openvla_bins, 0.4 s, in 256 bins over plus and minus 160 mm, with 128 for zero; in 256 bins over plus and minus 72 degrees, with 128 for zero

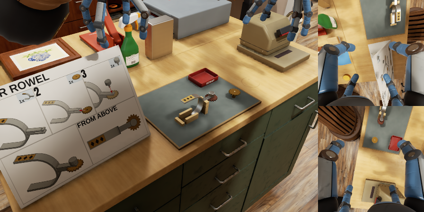R 401 -275 1011, -22 84 50, -9 -52 85, 195, tips 0 -110 179, 109 0 179, 0 109 179, -109 0 179. L -125 -221 858, 1 75 66, 95 19 -23, 137, tips 0 83 179, 74 0 179, 0 -74 179, -74 0 179. Camera 1572, 0 -78 -62

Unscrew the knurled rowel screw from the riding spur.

125 128 132 126 120 128 255 128 128 128 128 128 128 128 128 128 128 128 128 138 123 126 128 141 138 137 128 119 128 116 128 128 128 140 128 140 128 128
